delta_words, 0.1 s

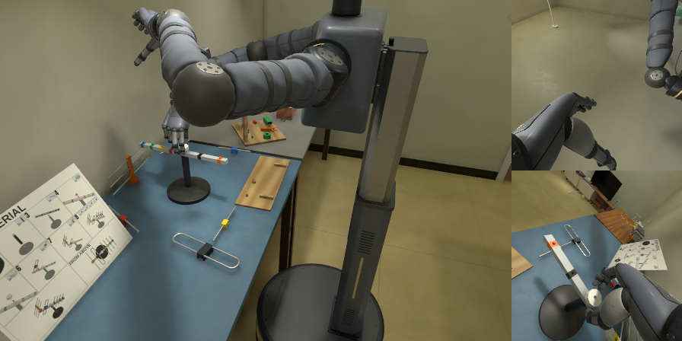R -243 602 1066, 1 100 0, -12 0 -99, 45, tips 14 17 124, 23 77 125, 6 77 125, -10 40 66, -21 39 59. L -299 247 977, -71 61 35, -2 48 -88, 96, tips 15 12 123, 21 -106 124, 4 -106 125, -13 -107 122, -28 -104 102. Camera 792, 0 55 84, 100 0 0

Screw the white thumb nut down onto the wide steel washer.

R right 1 ccw 26 open 1t500500500i500500500m500501500r500500500l500500500 L near 1i500500500m500500500
